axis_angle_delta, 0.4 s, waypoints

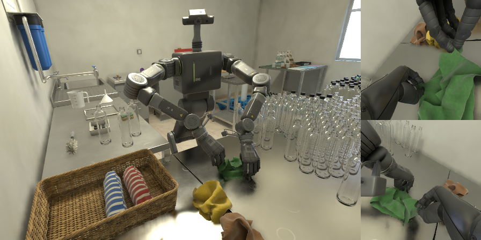R 494 -174 87, -7 27 -96, 97 25 0, 0, tips 14 46 122, 20 56 125, 4 54 125, -12 50 122, -27 52 110. L 553 -63 14, 4 -2 -100, -90 43 -4, 0, tips 16 -48 120, 22 -60 125, 4 -58 124, -13 -57 122, -28 -58 109. Base. Camera 1114 -633 604, -85 37 -38, 42 91 -4

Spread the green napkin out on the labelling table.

right position: 0.1 -0.1 0.1; thumb: 0.4 2.1 -1.1; index: -0.1 -1.6 -0.7; middle: 0.1 -0.7 -0.3; ring: 0.0 0.1 0.0; little: 0.0 0.0 0.0
left position: -0.1 0.4 1.1; rotation: -0.91 0.40 -0.05 1.7; thumb: 0.3 -1.8 -0.9; index: -0.1 1.7 -0.6; middle: 0.0 0.6 -0.2; ring: 0.0 0.2 0.0; little: 0.0 0.1 0.0
base: 0.0 0.0 0.0
